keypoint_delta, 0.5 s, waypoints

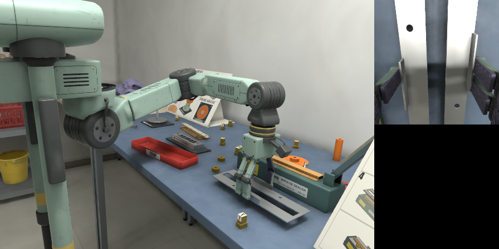R 193 357 684, 0 100 0, -84 0 -54, 85. Base. Camera 1246, 1 27 96, 100 -2 0

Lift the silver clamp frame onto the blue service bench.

R500523500493500494510501505 B500500500
